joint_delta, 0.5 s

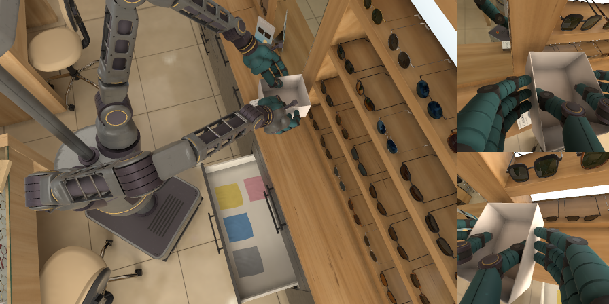R joints -33 63 25 78 135 -21 -61, 640 593 666, 25 65 -72, 77 -59 -27, 2, tips 0 -16 231, 37 15 234, 0 14 234, -37 14 234. L joints 50 5 -5 115 50 20 20, 534 728 673, 61 16 -77, 47 -86 19, 0, tips 0 13 232, 37 -16 234, 0 -16 234, -37 -16 234. Torso joints 137. Camera 741 -129 1883, -18 33 -93, 88 48 0

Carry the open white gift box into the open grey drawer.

R593459526526538485423498t500507497i500496499m500498499r500498500 L391499514517376436677499t500492496i500504499m500503499r500503499
